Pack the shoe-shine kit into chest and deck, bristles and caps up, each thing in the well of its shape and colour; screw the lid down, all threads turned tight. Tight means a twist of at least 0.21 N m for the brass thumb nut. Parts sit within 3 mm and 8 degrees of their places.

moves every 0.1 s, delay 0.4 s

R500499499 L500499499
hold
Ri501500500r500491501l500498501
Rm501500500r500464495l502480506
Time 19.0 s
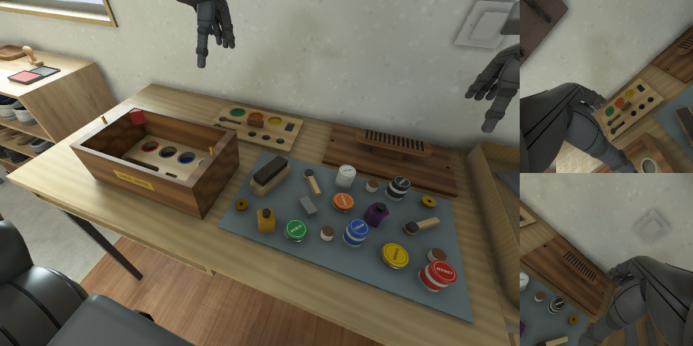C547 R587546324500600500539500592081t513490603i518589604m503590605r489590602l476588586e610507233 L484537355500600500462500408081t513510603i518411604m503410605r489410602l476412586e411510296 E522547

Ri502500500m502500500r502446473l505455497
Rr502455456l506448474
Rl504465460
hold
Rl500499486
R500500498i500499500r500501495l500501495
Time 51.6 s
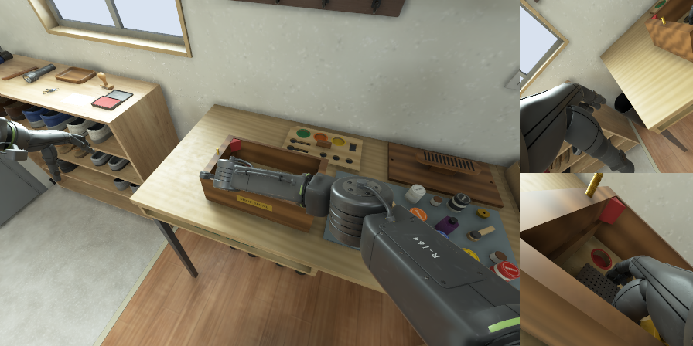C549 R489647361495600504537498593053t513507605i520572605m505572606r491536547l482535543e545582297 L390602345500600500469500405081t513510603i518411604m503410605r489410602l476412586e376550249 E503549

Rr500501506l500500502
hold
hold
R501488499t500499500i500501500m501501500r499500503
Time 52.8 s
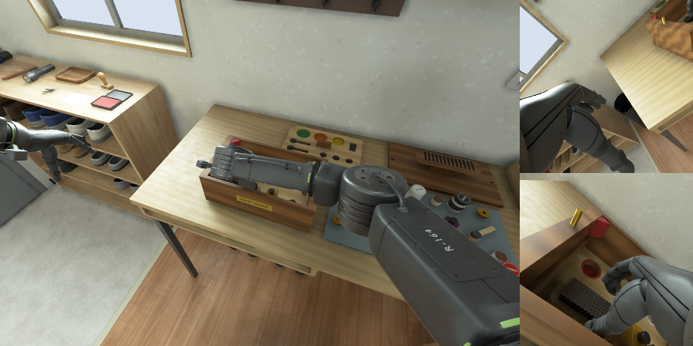C549 R489631360494600504537498593055t512505605i520572605m506572606r491534557l482533550e550574300 L390602344500600500469500405081t513510603i518411604m503410605r489410602l476412586e375550249 E503549

R567492484499502499500t500501500i500499500m500499500r501500500l501500500e553455500
R574497483499502499500i500501500m500501500r501500500e555452495 Le500498502
R576499481498502499500r500500501l500500501e552451490
R577499481498503499500i500502500e552458485
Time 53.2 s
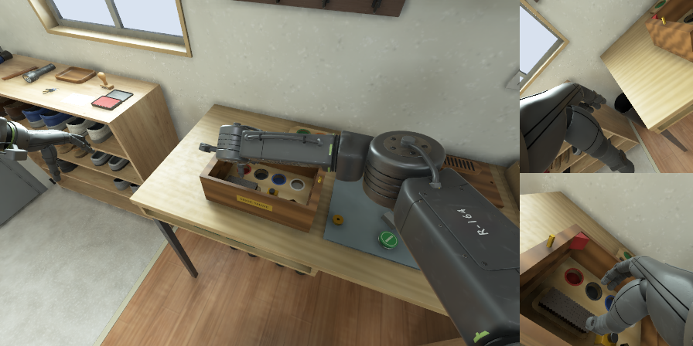C549 R496620359495600504537498593048t513508605i520569605m506569605r491534556l482533550e556564303 L390602344500600500469500405081t513510603i518411604m503410605r489410602l476412586e376550249 E503549

R578499481e554468480
R578499481498503499500e556480476
R578500481e559491471
R577501481498502499500e559499467
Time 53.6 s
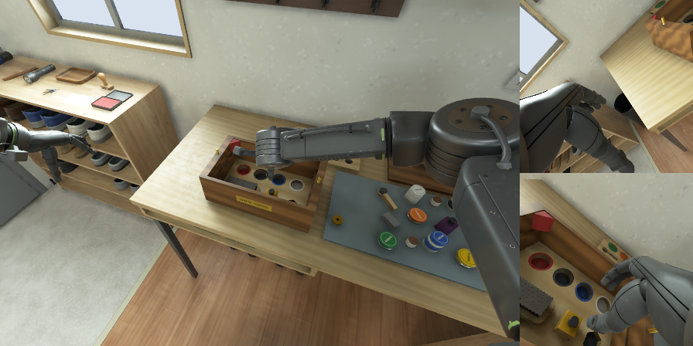C549 R519619354496600505539498592047t512509605i520569605m506569605r492534556l482533550e577547301 L390602344500600500469500405081t513510603i518411604m503410605r489410602l476412586e375550249 E503549

R577503481498502499500e557502463
R576506481e553503460
R575509482499502499500e550510457
R574510482499502499500e548515453
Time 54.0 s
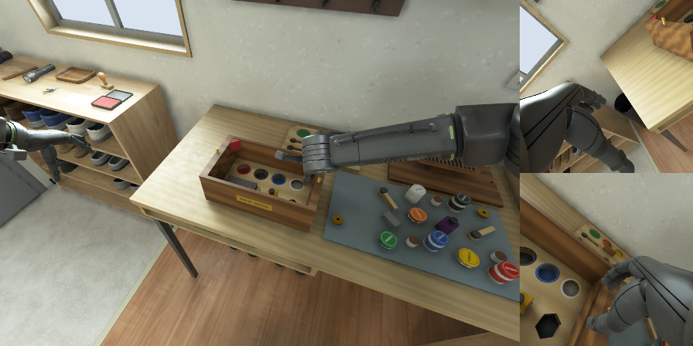C549 R543619348496600503541498591048t512509605i520569605m506569605r492534556l482533550e595542293 L390602344500600500469500405081t513510603i518411604m503410605r489410602l476412586e375550249 E503549

R574511482e546521449
R575512482499502499500e542521447
R575512482500502499500e536517446
R576513481e530512448
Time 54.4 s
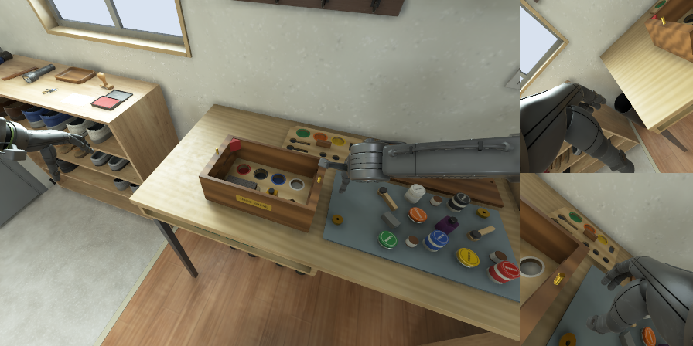C549 R565621343497600502543499590048t512509605i520569605m506569605r492534556l482533550e612543279 L389601345500600500469500405081t513510603i518411604m503410605r489410602l476412586e375550249 E503549

R575512482500502499500e525513449 Le500500501
R575511482500502499500
R575511482499502499500
R575512482499502499500
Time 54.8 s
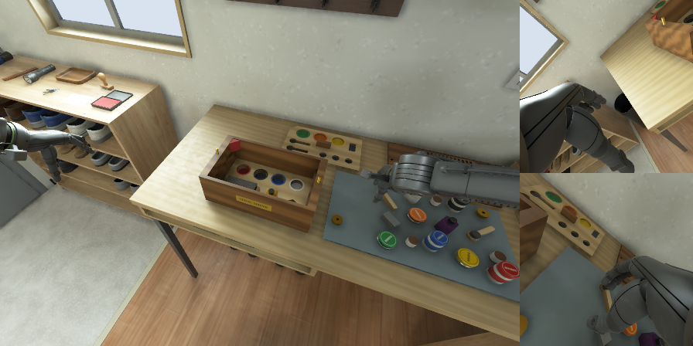C549 R588625338498600502544500590048t512509605i520569605m506569605r492534556l482533550e624549263 L389602345500600500469500405081t513510603i518411604m503410605r489410602l476412586e375550249 E503549

R574512482
R571514483500502499500
R567516484500502499500
R554518486
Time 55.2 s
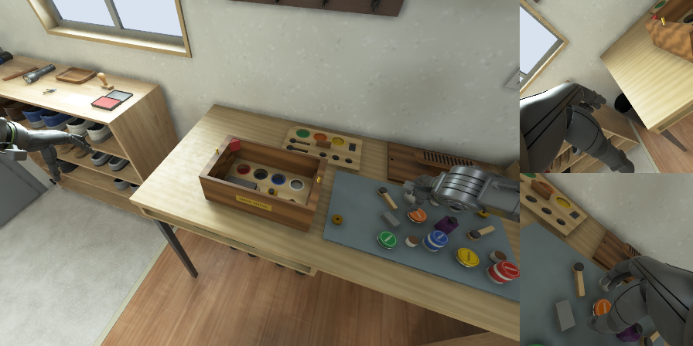C549 R611629333498600501546500589048t512509605i520569605m506569605r492534556l482533550e629553248 L389602345500600500469500405081t513510603i518411604m503410605r489410602l476412586e375550249 E503549

R539520489
R523515493
hold
hold
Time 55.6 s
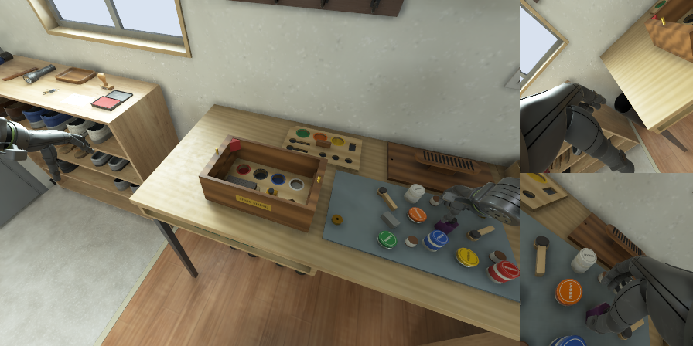C549 R632634328499600500547500588048t512509605i520569605m506569605r492534556l482533550e631554241 L389602345500600500469500405081t513510603i518411604m503410605r489410602l476412586e375550250 E503549

hold
hold
hold
hold
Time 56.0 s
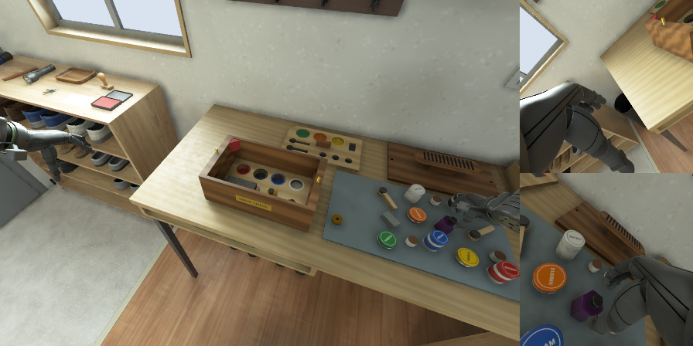C549 R637638326499600500547500588048t512509605i520569605m506569605r492534556l482533550e631555241 L389602345500600500469500405081t513510603i518411604m503410605r489410602l476412586e375550249 E503549

R499500500
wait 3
R499506500
R499512500t500503500i500497500m500497500
R499519500i500499500m500499500r500500499
